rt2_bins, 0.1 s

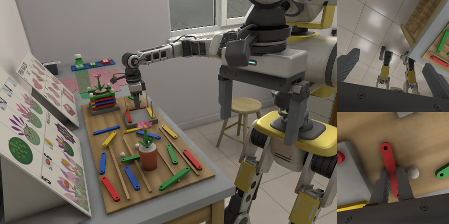R 281 -545 910, 0 0 -100, -42 -91 0, 14. L 447 140 1152, 0 0 -100, 0 -100 0, 110. Base. Camera 770 339 1355, -54 -72 -43, -78 62 -7

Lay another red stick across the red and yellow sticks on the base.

0 128 128 132 128 128 128 229 128 128 128 128 128 128 0 128 128 128
